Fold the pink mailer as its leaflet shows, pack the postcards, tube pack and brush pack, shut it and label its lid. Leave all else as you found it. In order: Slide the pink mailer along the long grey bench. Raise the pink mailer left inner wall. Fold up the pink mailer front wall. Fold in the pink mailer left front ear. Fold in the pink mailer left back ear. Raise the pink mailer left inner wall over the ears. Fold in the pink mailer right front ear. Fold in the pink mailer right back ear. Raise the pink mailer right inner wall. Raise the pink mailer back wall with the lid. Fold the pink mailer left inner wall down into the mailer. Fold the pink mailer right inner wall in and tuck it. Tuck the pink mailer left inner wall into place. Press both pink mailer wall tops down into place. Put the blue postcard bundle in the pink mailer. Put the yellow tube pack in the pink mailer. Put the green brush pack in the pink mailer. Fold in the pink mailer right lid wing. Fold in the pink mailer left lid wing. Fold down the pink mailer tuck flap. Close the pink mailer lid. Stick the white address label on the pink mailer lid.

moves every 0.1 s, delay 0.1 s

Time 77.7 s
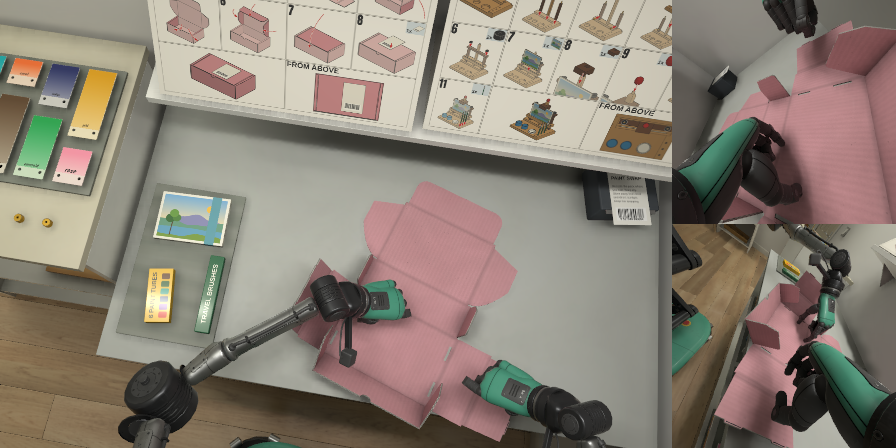C573 R571785252500600500413500550013t516527608i517567608m506543571r490540563l479540557e596748161 L526799291502600500401502488042t515493624i515417625m507457573r490459565l479461558e427760251

R513490496508500516500t500497499m500501502
R519499492508500515500r500501501l500499501
R525508489508500515500t501500500e500504482
R528513488508500514500t501500500
R520511492505500509500
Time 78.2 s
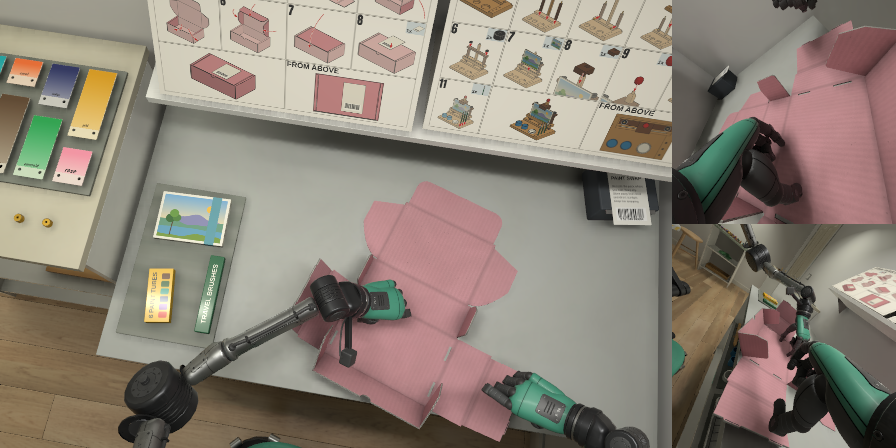C573 R577779249471594517418466547030t515516607i516578608m506543574r490540566l478539559e596750153 L526799291502600500401502488042t515493624i515417625m507457573r490459565l479461558e427760251

hold
hold
hold
R501515501499500499500
R502529500498500498500
